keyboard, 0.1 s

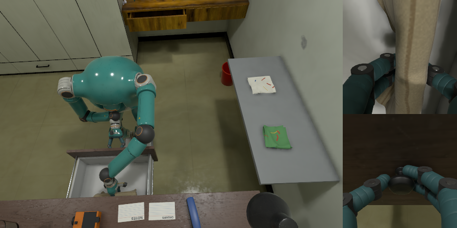R -414 1177 459, 7 38 -92, -100 1 -7, 20, tips 0 -21 144, 12 12 146, -12 22 146. L -382 1213 198, -2 97 -25, 3 -25 -97, 13, tips 0 32 145, 12 2 146, -12 1 146. Base. Camera 1840, -4 85 53, 100 5 0

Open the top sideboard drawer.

R> x15 L> f2 w1 x13
